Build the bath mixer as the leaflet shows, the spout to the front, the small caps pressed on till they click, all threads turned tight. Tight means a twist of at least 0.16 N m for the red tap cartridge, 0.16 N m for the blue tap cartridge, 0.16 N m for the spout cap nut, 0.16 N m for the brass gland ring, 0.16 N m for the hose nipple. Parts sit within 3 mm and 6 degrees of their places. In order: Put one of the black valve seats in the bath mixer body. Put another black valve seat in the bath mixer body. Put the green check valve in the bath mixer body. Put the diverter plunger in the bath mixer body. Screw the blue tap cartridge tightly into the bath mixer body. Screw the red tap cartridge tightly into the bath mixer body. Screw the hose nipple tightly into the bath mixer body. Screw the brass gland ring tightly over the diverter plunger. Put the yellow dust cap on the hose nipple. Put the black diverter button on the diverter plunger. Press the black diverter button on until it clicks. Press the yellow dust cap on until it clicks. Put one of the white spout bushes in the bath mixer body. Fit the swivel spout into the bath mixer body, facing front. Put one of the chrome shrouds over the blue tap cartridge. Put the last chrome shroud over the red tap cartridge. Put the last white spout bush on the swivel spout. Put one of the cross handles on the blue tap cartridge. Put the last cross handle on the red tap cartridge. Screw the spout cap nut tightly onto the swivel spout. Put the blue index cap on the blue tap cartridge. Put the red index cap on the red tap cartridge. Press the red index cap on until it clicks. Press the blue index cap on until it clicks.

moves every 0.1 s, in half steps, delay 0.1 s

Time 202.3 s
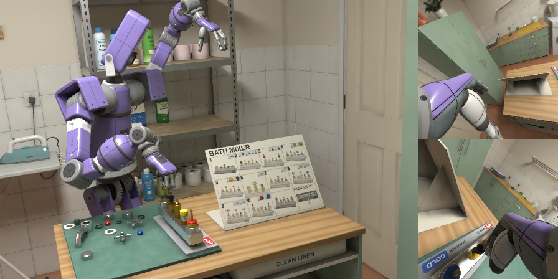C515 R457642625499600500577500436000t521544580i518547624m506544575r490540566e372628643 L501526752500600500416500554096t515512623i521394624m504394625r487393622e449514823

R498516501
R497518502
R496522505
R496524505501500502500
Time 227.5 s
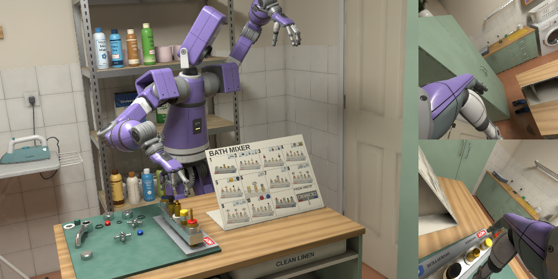C515 R463636612500600500580500440089t515495624i524596627m506602625r490540566e399602681 L582526756500600500435500576096t515512623i521394624m504394625r487393622e552513839

R447514502500544500500t500510500m500488500
R438516503500554500500t500509499i500495498m500488500
R431518503500562500500t500511499i500490499m500488500
R428520502500564500500t500511500i500489500m500488500e469508533
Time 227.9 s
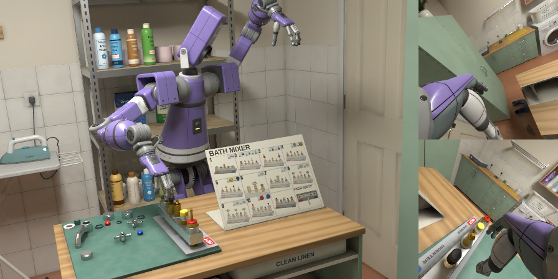C515 R451639612500600500554500416063t515510624i524589625m506586625r490540566e390599687 L581526756500600500435500576096t515512623i521394624m504394625r487393622e552513839

R428520502500564500500t500510500i500487500m500488500
R427520503501564502500t500508500i500488500m500493500
R426520501501566502500t500502500i500495500m500495500
R426522501500566500500t500502500i500495500m500497500
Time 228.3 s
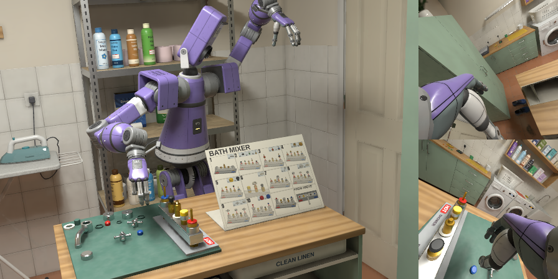C515 R435643613500600500508500400037t515521624i524573625m506573625r490540566e384602694 L581526756500600500435500576096t515512623i521394624m504394625r487393622e552513839

R427522503500566500500t500500499i500499500m500498500
R425520504501566502500t500499500i500499500
R427520503501566502500t500501500i500499500m500499500
R427522503501566502500t500505500i500497500m500497499r500500499
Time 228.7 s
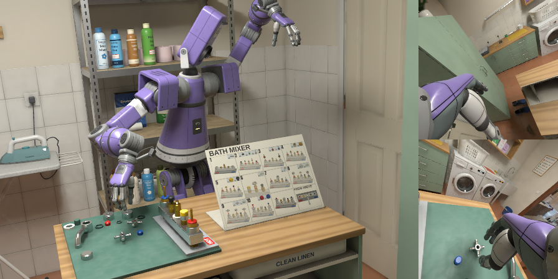C515 R419648613500600499459500409035t515521624i524572625m506571625r490540566e385607698 L581526756500600500435500576096t515512623i521394624m504394625r487393622e552513839

R427522503501564502500t500502500i500499500m500499500r500500501
R428522502501564502500m500501500e515508491
R427520500502566499500m500501500r500500501e517504485
R428520502500566500500
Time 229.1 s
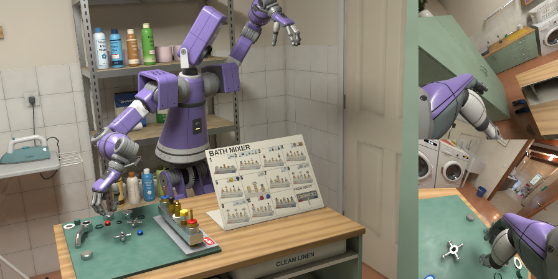C515 R403652614500600499421500439032t515524624i524570625m506570625r490540567e387610697 L581526756500600500435500576096t515512623i521394624m504394625r487393622e552513839

R427522503501566502500
R428520502501562502500
R434518503500558500500
R445516503500548500500
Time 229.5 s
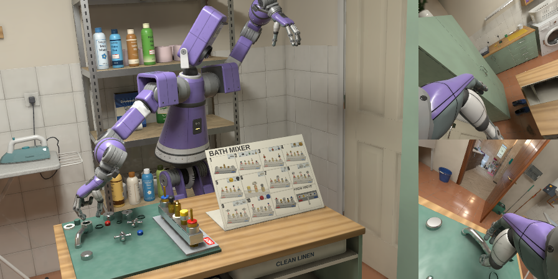C515 R387656614500600500401500483032t515523624i524571625m506570625r490540567e392612693 L581526756500600500435500576096t515512623i521394624m504394625r487393622e552513839

R459512502501536502500
R475506501501524502500
R486502499500514500500
R493502500500506500500
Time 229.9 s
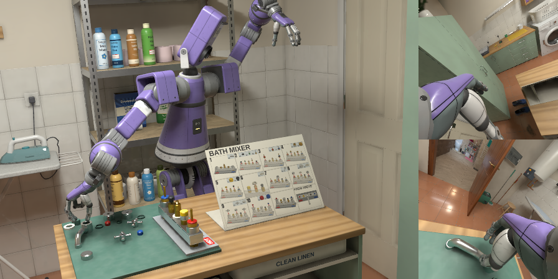C515 R379659615500600500400500508032t515523624i524571625m506570625r490540567e397611688 L582526756500600500435500576096t515512623i521394624m504394625r487393622e552513839

hold
R499500498
hold
R500500500
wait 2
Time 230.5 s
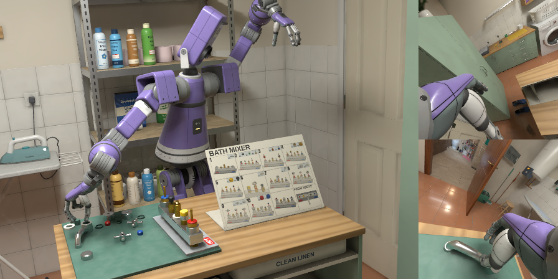C515 R378659615500600500400500510032t515523624i524571625m506570625r490540567e397610688 L582526756500600500435500576096t515512623i521394624m504394625r487393622e552513839

R503504501500496500500
R504510500500490500500
R506520501500486500500
R508528502500484500500
R507534500500488500500
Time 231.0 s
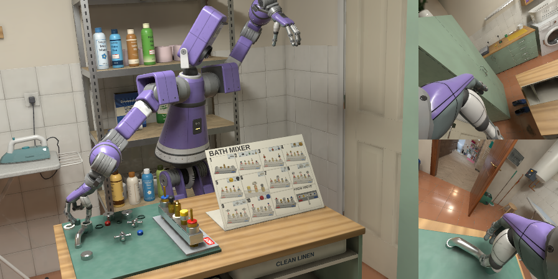C515 R379661615500600500400500503032t515523624i524571625m506570625r490540567e397612689 L582526756500600500435500576096t515512623i521394624m504394625r487393622e552513839

R503534501
R500526500
R500516500t500502500i500497500m500498500
R500508500t500504500i500495500m500496500
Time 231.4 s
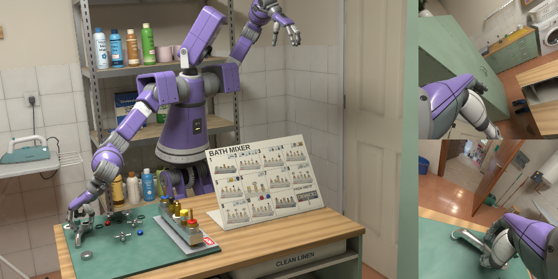C515 R379668615500600500400500498032t515523624i524571625m506570625r490540567e397614691 L582526756500600500435500576096t515512623i521394624m504394625r487393622e552513839

Rt500504500
R500500500498498501500t500504500i500495500m500496500
Rt500504500i500495500m500496500
R500500500500500500500i500495500m500496500
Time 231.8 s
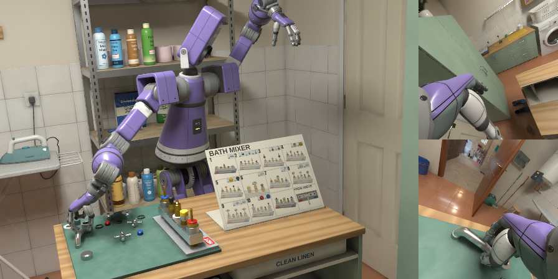C515 R379669615500600500400500498024t515527624i524565625m506566625r490540567e398615691 L582526756500600500435500576096t515512623i521394624m504394625r487393622e552513839

Rt500504500i500495500m500496500
Ri500495500m500496500
Rt500499500i500500499m500496500
Rt500501500i500498499m501500500
